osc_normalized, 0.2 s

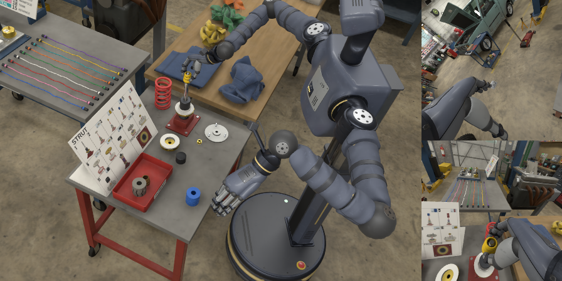R 538 -353 304, 37 26 -89, 55 -83 -1, 28, tips 15 23 125, 24 66 125, 6 67 126, -10 42 56, -22 42 51. L 470 430 551, 0 0 -100, -91 -42 0, 96, tips 15 12 123, 21 -106 124, 4 -106 125, -13 -107 122, -28 -104 102. Base. Camera 694 1038 1512, -14 -64 -76, -99 8 11

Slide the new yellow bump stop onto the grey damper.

[-0.001, -0.002, -0.119, 0.000, 0.000, 0.000, 0.72, 0.000, 0.000, 0.000, 0.000, 0.000, 0.000, 0.000, 0.000, 0.000, 0.000, 0.000, 0.000, 0.000, 0.000, 0.000, 0.000, 0.000, 0.000, 0.000, 0.000, 0.000, -1.00, 0.000, 0.000, 0.000, 0.000, 0.000, 0.000, 0.000, 0.000, 0.000, 0.000, 0.000, 0.000, 0.000, 0.000, 0.000, 0.000, 0.000, 0.000]
